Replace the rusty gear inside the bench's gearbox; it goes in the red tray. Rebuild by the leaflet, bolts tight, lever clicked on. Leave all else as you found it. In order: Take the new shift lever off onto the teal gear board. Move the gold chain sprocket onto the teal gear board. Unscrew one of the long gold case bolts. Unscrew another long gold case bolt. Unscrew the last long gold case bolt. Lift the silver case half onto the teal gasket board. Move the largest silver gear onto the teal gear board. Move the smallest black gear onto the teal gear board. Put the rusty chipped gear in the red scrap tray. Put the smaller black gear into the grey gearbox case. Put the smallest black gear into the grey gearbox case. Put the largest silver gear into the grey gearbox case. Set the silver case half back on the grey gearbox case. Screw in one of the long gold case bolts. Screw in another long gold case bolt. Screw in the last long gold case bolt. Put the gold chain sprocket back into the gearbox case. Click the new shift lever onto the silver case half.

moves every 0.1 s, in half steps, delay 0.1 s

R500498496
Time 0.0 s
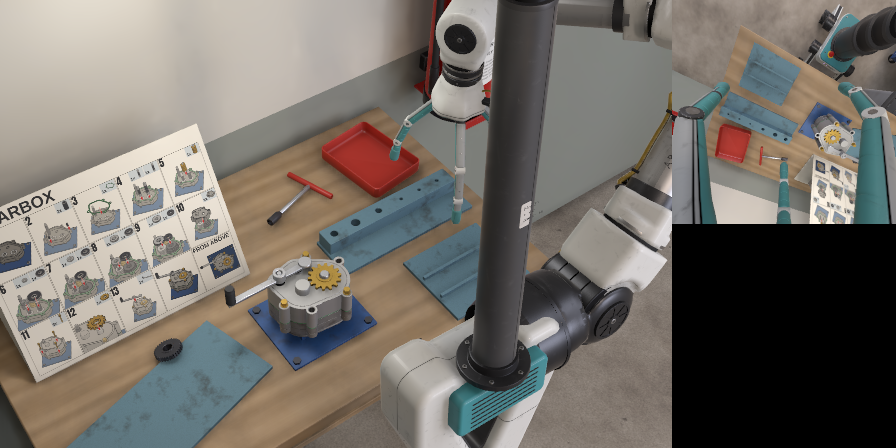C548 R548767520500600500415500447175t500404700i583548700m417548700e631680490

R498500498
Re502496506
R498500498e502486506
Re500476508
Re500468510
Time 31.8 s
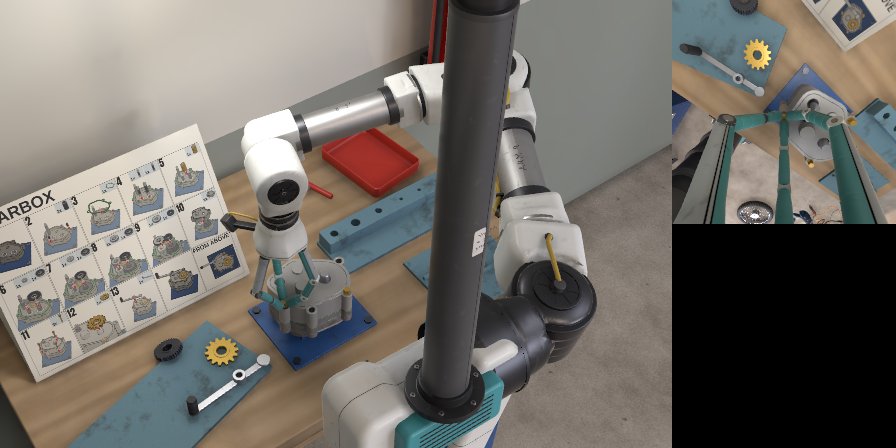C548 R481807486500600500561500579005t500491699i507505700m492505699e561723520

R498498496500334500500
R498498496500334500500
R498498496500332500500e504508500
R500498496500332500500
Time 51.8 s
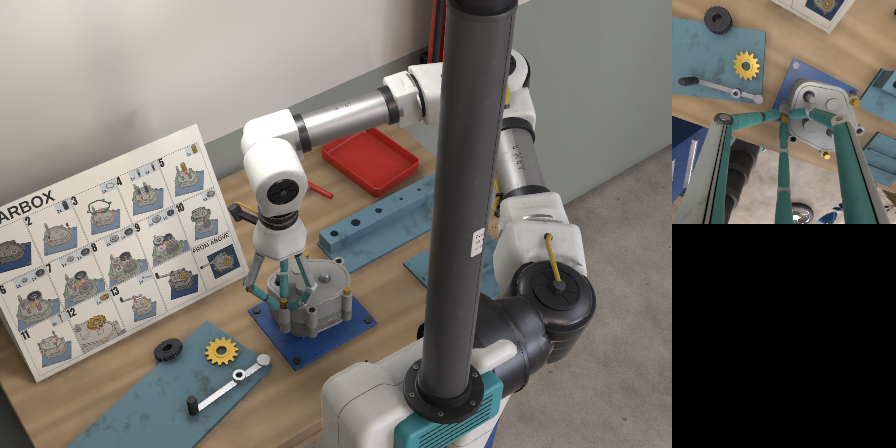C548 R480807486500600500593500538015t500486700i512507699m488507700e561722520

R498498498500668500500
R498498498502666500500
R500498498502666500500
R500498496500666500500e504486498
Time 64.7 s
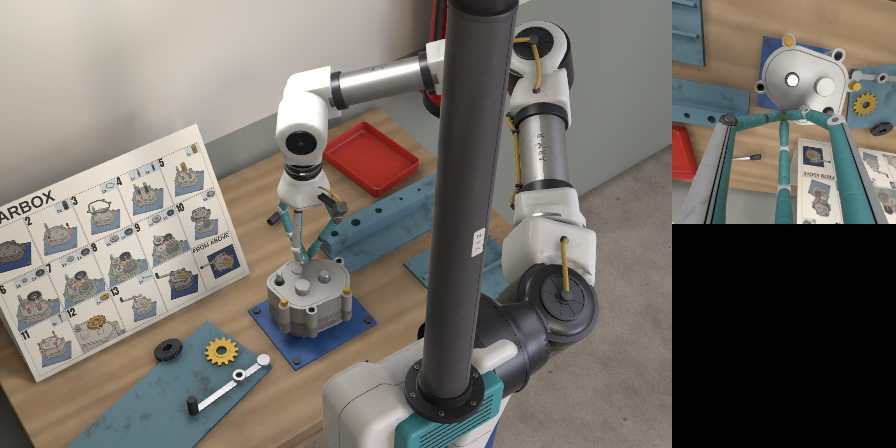C548 R489808512500600500405500468004t500492699i508504699m492505699e574709517

R498498498500344500500t500511497i489493496m512494496
R498498498500338500500t500512496e506520504
R498498498500334500500i490492496m513496496
R498498498500334500500i490491495m513495495
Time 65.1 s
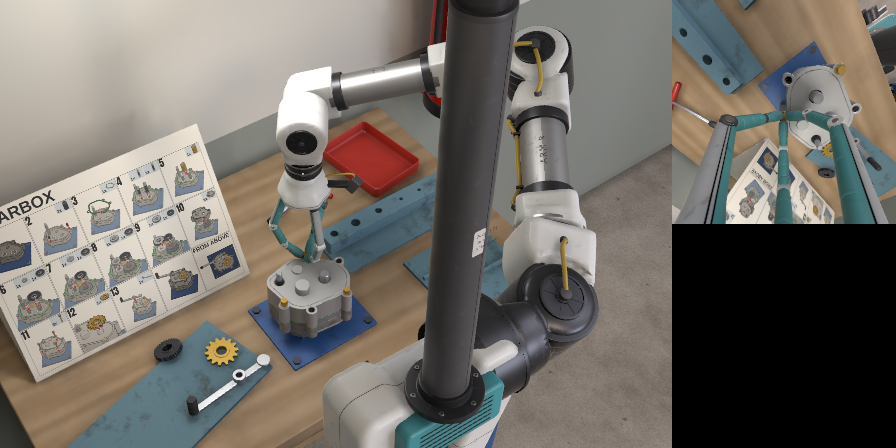C548 R489808512500600500458500409005t500491700i507505699m492504699e574712518

R498498496500332500500
R498498496500332500500e510520504
R498498496500332500500
R498498496500334500500
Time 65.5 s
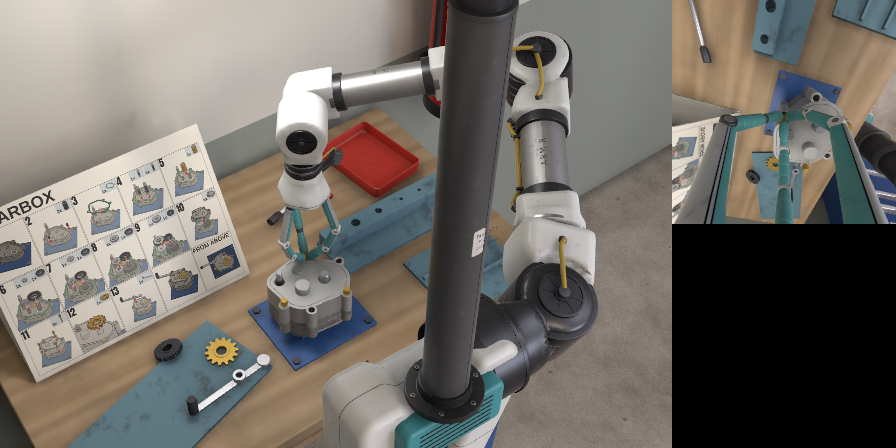C548 R489808512500600500545500411005t500491700i508505699m492504699e575715518

R498498496500334500500e506514502
R500498496500334500500
R500498496500334500500
R500498496500332500500i489490495e508516502
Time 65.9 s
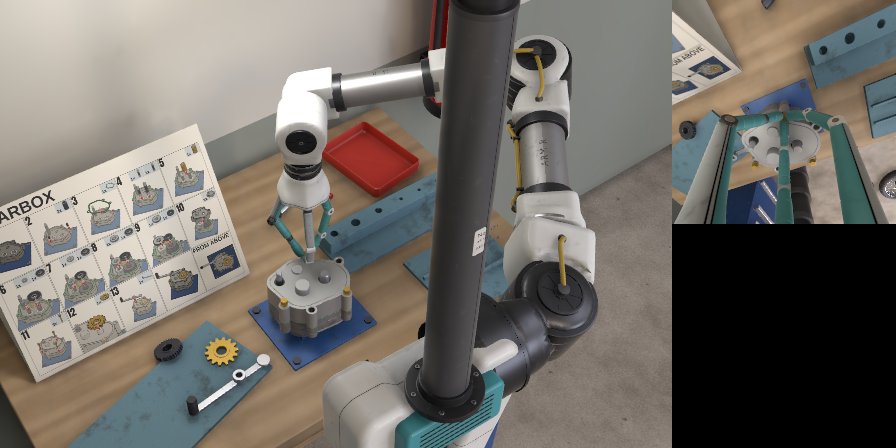C548 R489807512500600500598500479005t500492699i508505699m493505699e575717519

R500498498500332500500
R500498498500332500500
R500498498500334500500e506516502
R498498498500334500500
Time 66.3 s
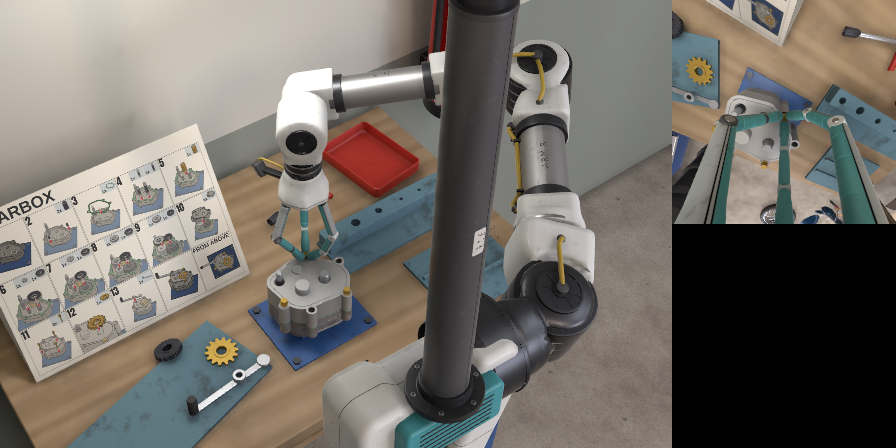C548 R489807512500600500577500564005t500492699i508505699m492505699e576719519

R498498498500334500500e506510500
R498498498500334500500
R500498498500334500500
R500500498500332500500
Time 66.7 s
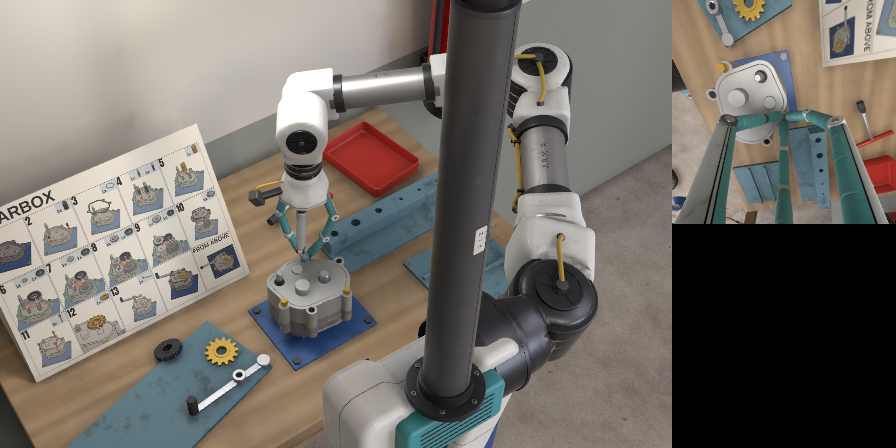C548 R489807512500600500499500600005t500492699i507505699m492505699e576721519

R498498498500332500500i490489495m514495495e506510502
R498498498500332500500
R498498498500350500500t500509497i493492496m510496496
R498498498500432500500t500503499i497497499m503498499
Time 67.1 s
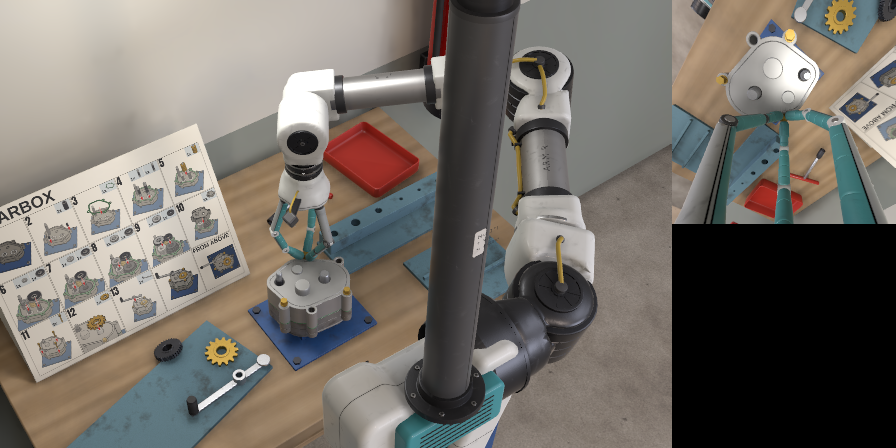C548 R489807512500600500421500562005t500491700i508505699m492505699e577722519

R498498496500530500500t500499500i500501500m499500500e502496498
R498498496500606500500t500499500i501501500m499501500
R498498496500646500500t500499500i502501500m498501500
R498500496500660500500t500498500i502501500m498501500e502492500
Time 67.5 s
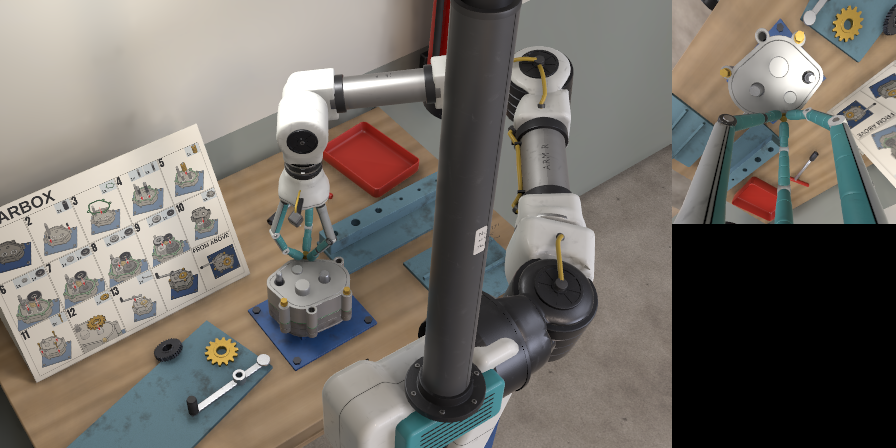C548 R489807512500600500428500569009t500489700i509505700m490506699e577722519

R500500498500664500500t500497500i503502500m497501500
R500498498500666500500
R500496498500666500500m499500500
R500498496500668500500t500499500e500488498
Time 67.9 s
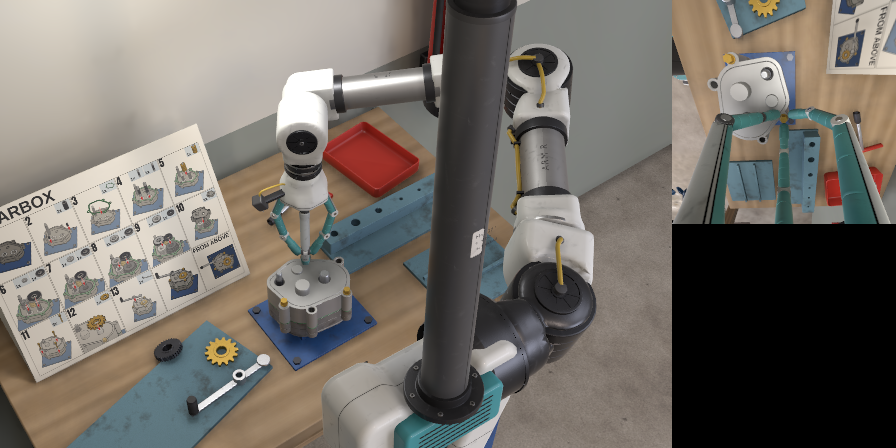C548 R489807512500600500507500600015t500486700i512507700m487507700e576721519

R500498496500666500500
R500498498502666500500
R498498498502666500500
R500498498500668500500
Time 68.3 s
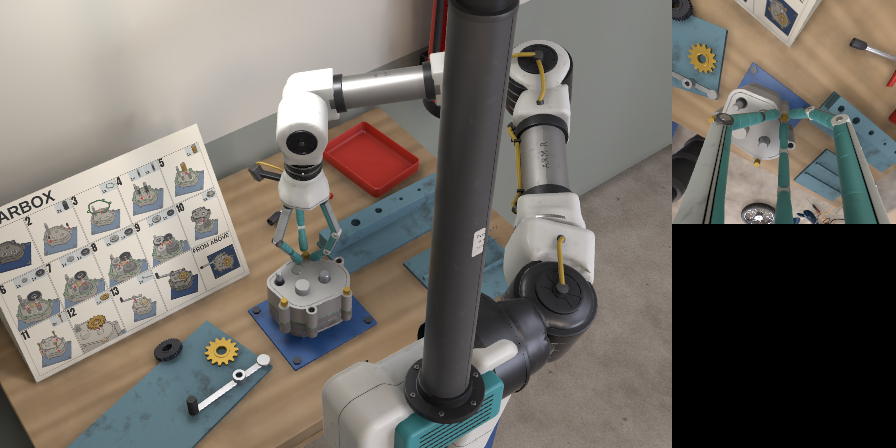C548 R489807512500600500582500557016t500486700i512507700m487507700e576719519

R500498498500668500500
R500498498500668500500e502484496
R500498498500666500500
R498498496500666500500
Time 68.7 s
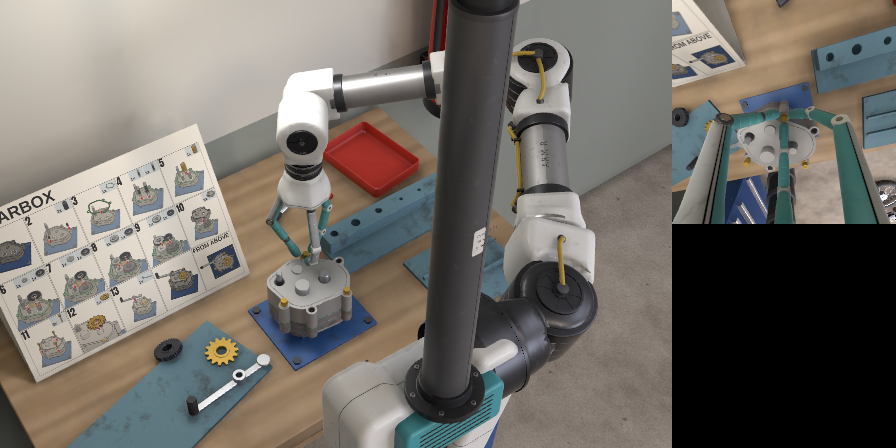C548 R489808512500600500596500471016t500486700i512507700m487507699e576718519

R498498496500666500500e496482496
R498498498500668500500
R500498498500668500500
R500498496500668500500
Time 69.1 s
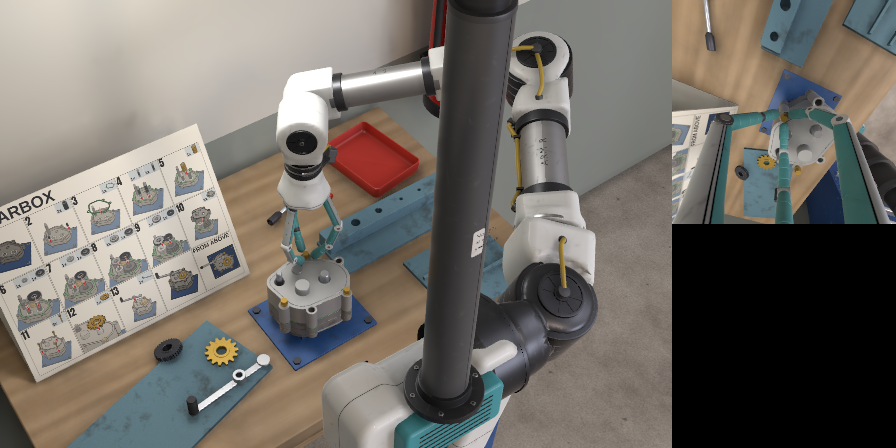C548 R489808512500600500538500407016t500486700i513507700m488507699e575715518

R500498496500666500500t500503500i497498500m502499500e498482496
R498498496500666500500t500506500i496498500m504498500
R498498498500666500500i496498500m504498500
R498498498500666500500t500501500i495497500m504498500
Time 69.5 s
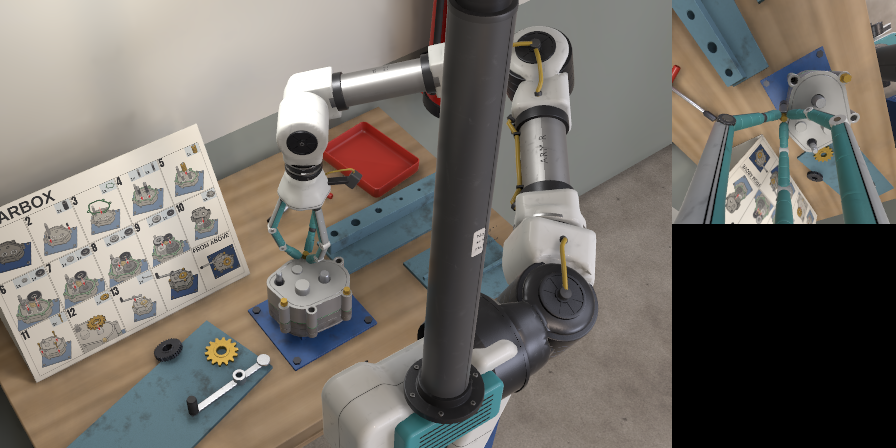C548 R489808512500600500451500413009t500489700i510506700m490506699e575712518

R500498498500658500500m504498500
R500498498500618500500i495497500m504497500
R500498498500570500500i500500499m505497500
Rt500506498i495497498m504497498
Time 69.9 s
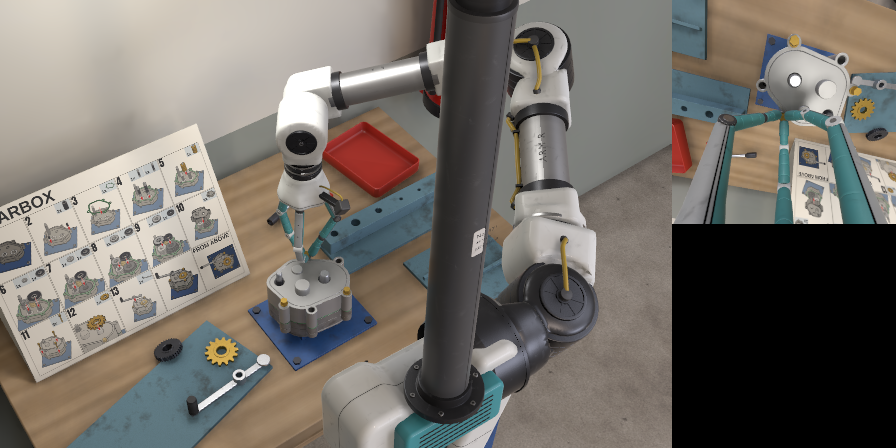C548 R489807512500600500404500472004t500489700i506503700m494504700e574710517

Rt500510496i489494495m509495495
R500500496t500509497i489495496m508495496
Rm508494496
Rt500507498i490495496
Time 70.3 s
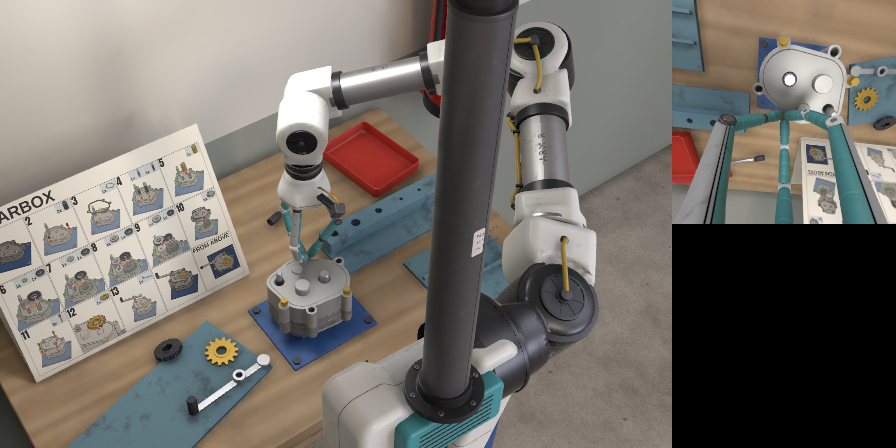C548 R489807512500600500402500480003t500490699i507504699m494505699e574710517

R498498496500492500500i491495497m508494497e502500500
R498498498500450500500t500507498m508495497e504500500
R500498498500402500500t500507498i491496497m508495497
R500498498500362500500
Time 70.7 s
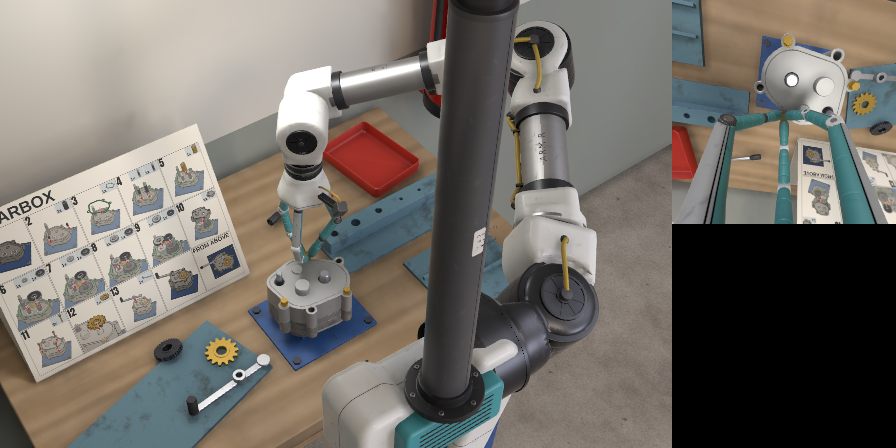C548 R489807512500600500405500468005t500490700i507504700m492504700e574709517

R500498498500344500500t500506498i492495497m509497497
R498498498502338500500t500506498m508496497
R498498498502336500500i492493497e506520504
R498498498502334500500t500507498i491493496m510495496
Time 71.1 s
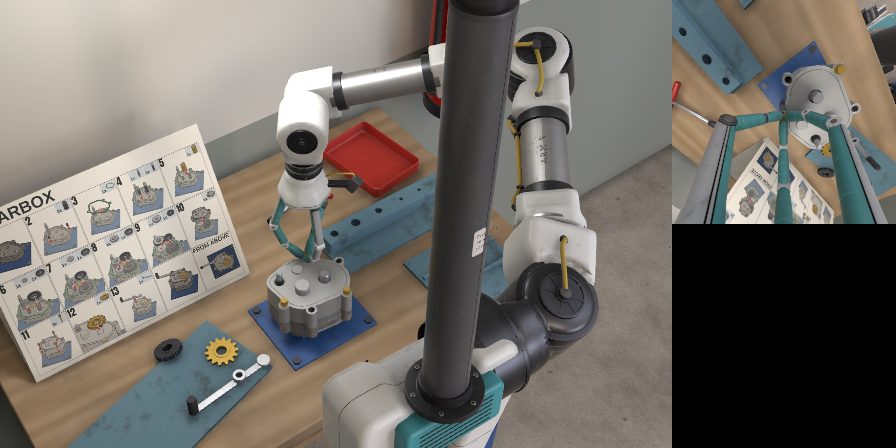C548 R489807512500600500458500409004t500491699i506505700m493503700e575712518

R498498498502332498500t500508497i490492495
R498500498500332498500e504518504
R498500498500332500500m511495496
R498498498500334500500
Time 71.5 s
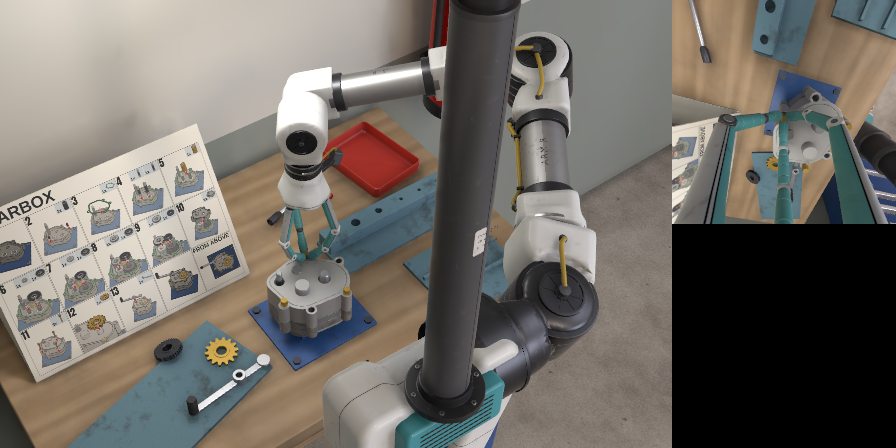C548 R489807512500600500545500411005t500491699i507506700m492504700e575715518

R498498496500334500500e508514502
R498498496500334500500
R498498496500332500500
R498498496500332500500e506514502
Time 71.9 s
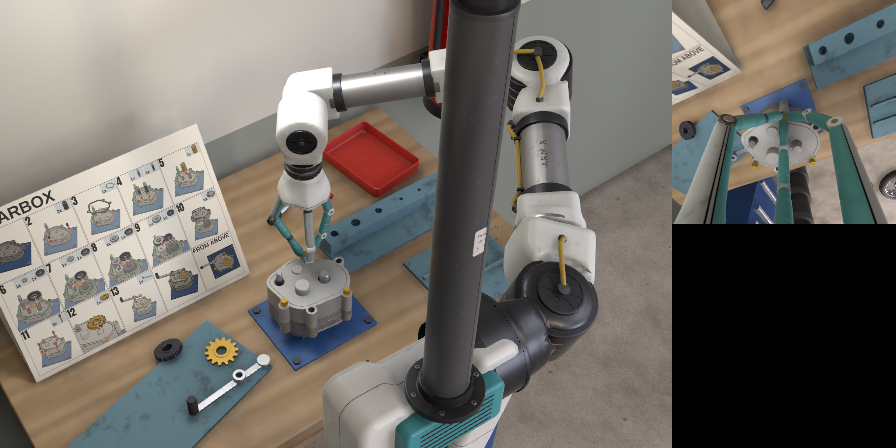C548 R489807512500600500598500479005t500491699i507506700m492504700e576717519

R498498496500332500500
R498498496500334500500
R498498496500334500500e504514502
R498498496500334500500
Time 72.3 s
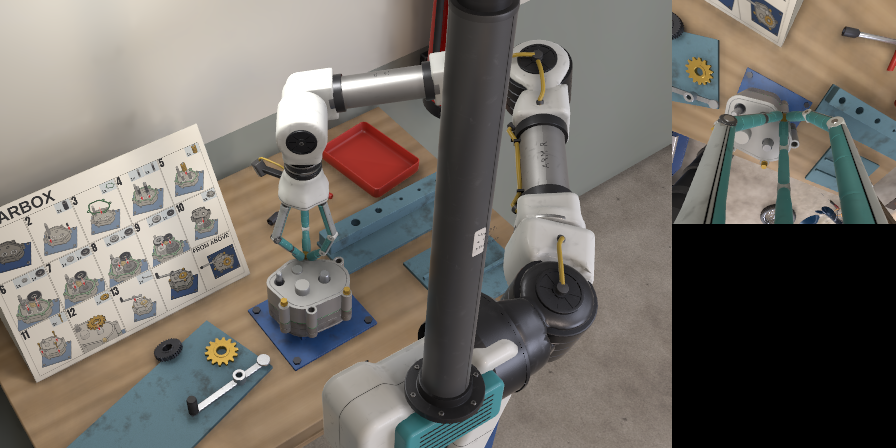C548 R489807512500600500577500563005t500491699i507506700m492504700e576719519

R498498496500332500500t500506498m512495495e508508500
R500498498500332500500
R500498496500332500500
R500500496500334500500
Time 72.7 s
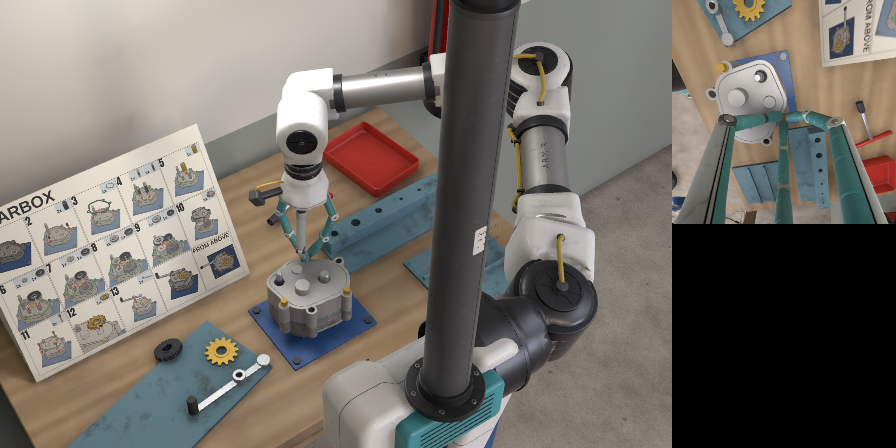C548 R489807512500600500499500600005t500491699i506506700m491504700e576720519

R498498498500334500500e506512502
R498498498500334498500
R498498496500350498500t500505499i493493497m509497497
R498498496500432498500t500502499i498498499m503499499
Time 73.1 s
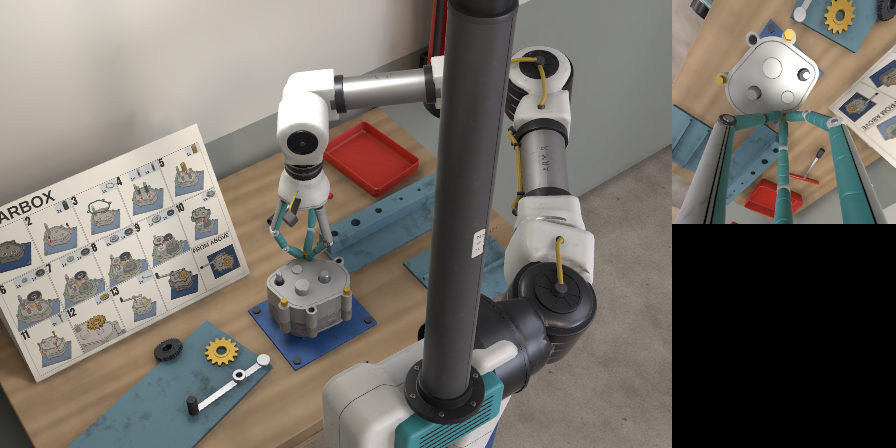C548 R489807512500600500421500562005t500490699i506506700m492504700e576722519

R500498496500528500500t500500499i500501500m500501500e504498498
R500498496500606500500t500499500i501501500m499501500
R500498498500646500500t500498500i502501500m499501500
R500500498500660500500t500498500i502501500m498501500e504494500
